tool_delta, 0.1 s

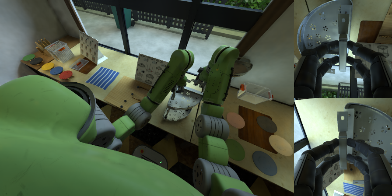R 348 503 440, 7 96 28, -44 28 -86, 10, tips 19 -13 146, 18 13 147, -18 13 146, -18 -13 146. L 187 504 389, 18 97 18, -89 8 45, 10, tips 18 13 146, 18 -13 146, -18 -13 146, -18 13 146. Base. Camera 904, 0 85 53, 100 0 0

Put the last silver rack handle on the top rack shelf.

R500498515482504500490t500512495i500479490m500482492r500518492 L498499515494515500490t500487494i500519491m500519491r500481491 B500500500
